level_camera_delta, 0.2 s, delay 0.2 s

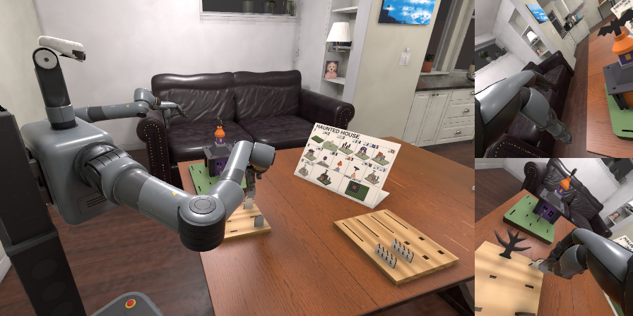R 55 518 869, -1 99 10, -9 -10 99, 0, tips 16 40 123, 24 55 125, 6 55 124, -13 42 57. L -320 400 1340, 23 94 25, -63 34 -69, 96, tips 17 13 122, 29 -106 123, 6 -107 125, -18 -107 121. Base. Camera 673, 0 42 91, 100 -1 0

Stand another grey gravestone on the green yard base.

R467484548501534500500t506534482i498479490m500485491r500499500 L500500500
